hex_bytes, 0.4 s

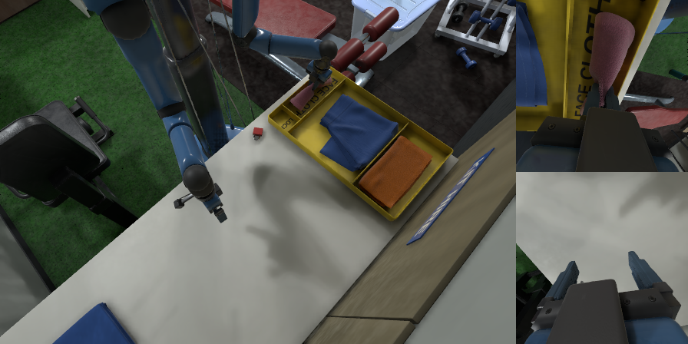R -192 1047 335, 7 99 -8, 59 -10 -80, 94. L 198 1133 920, -11 99 11, -74 -15 65, 14. Base. Camera 1206, -4 91 41, 100 4 0

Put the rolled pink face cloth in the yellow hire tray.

80080080080080080000580182E8977217EC832E54800800800
